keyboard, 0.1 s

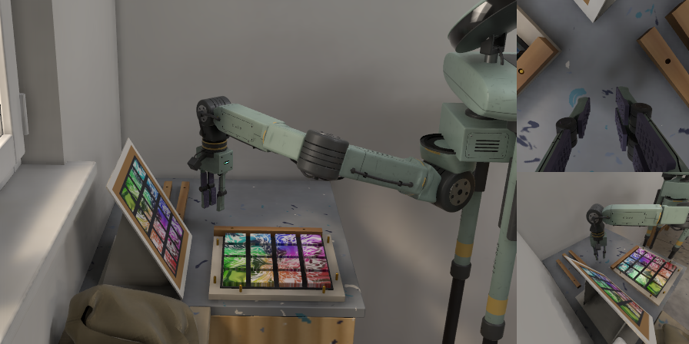R -91 780 1734, 1 100 0, -75 1 66, 29. Base. Camera 847, 1 37 93, 100 -3 0

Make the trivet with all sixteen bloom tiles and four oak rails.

> a18 w15 q8 x1
